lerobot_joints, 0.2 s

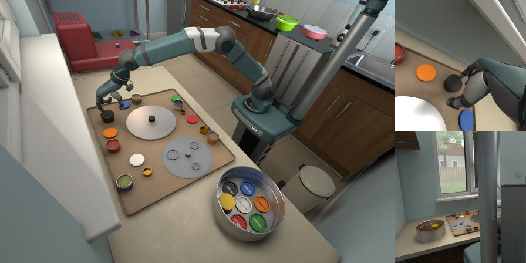R joints 22 45 66 36 0, 726 -251 79, -6 3 -100, 92 -38 -6, 43, tips 15 8 124, 15 87 126, 6 43 74. Torso joints 487. Base. Camera 815 434 626, -46 -53 -71, -83 54 14
{"j1.pos": 21.9, "j2.pos": 45.1, "j3.pos": 65.6, "j4.pos": 35.8, "j5.pos": 0.3, "grip.pos": 44, "thumb_x.pos": 15.0, "thumb_y.pos": 7.6, "thumb_z.pos": 124.1, "index_x.pos": 14.8, "index_y.pos": 87.2, "index_z.pos": 125.7, "middle_x.pos": 6.2, "middle_y.pos": 43.3, "middle_z.pos": 74.1, "t1.pos": 487.5, "forward.pos": 0.0, "left.pos": 0.0, "turn_left.pos": 0.0}

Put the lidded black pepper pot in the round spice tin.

{"j1.pos": 21.8, "j2.pos": 47.9, "j3.pos": 62.5, "j4.pos": 32.9, "j5.pos": 0.0, "grip.pos": 44, "thumb_x.pos": 15.1, "thumb_y.pos": 7.4, "thumb_z.pos": 124.1, "index_x.pos": 14.8, "index_y.pos": 85.9, "index_z.pos": 125.7, "middle_x.pos": 6.2, "middle_y.pos": 43.5, "middle_z.pos": 73.4, "t1.pos": 487.7, "forward.pos": -0.1, "left.pos": 0.0, "turn_left.pos": 0.0}
